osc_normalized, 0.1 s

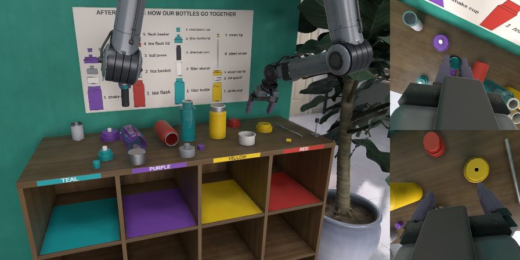R 402 -281 1018, 45 4 -89, -8 -99 -9, 93. L 496 297 1152, 47 11 -88, 22 -98 -1, 24. Base. Camera -744 362 1354, 91 -27 -32, -29 -96 0

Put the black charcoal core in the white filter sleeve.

[0.070, -0.102, -0.074, -0.034, 0.004, -0.063, -0.97, -0.035, -0.163, 0.042, 0.002, 0.009, -0.110, 1.00, 0.000, 0.000, 0.000]
